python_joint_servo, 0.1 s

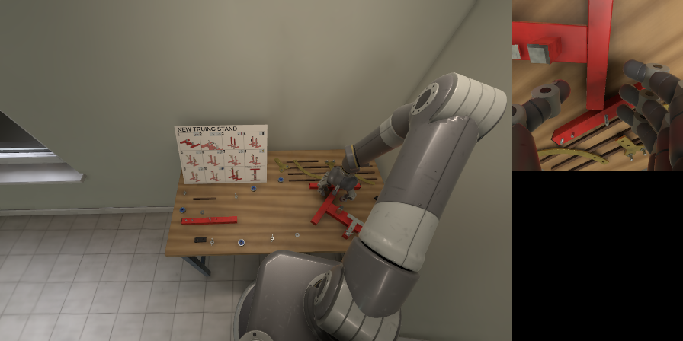R joints 19 52 11 110 -32 24 -56, 545 -74 86, 0 0 -100, 44 90 0, 58, tips 0 -45 176, 30 37 178, 0 36 178, -30 37 178. Torso joints 974. Base. Camera 9 172 980, 54 12 -83, 22 -98 0
arm.servo_j([0.324, 0.904, 0.200, 1.923, -0.560, 0.413, -0.986])
arm.gripper.move(0.058)
arm.move_thumb(0.000, -0.045, 0.176)
arm.move_index(0.030, 0.037, 0.178)
arm.move_middle(0.000, 0.036, 0.178)
arm.move_ring(-0.030, 0.037, 0.178)
torso.move(0.974)
base.move(0.000, 0.000, 0.000)

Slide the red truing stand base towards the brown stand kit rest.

arm.servo_j([0.324, 0.905, 0.200, 1.922, -0.559, 0.414, -0.986])
arm.gripper.move(0.054)
arm.move_thumb(0.000, -0.041, 0.175)
arm.move_index(0.030, 0.036, 0.178)
arm.move_ring(-0.030, 0.036, 0.178)
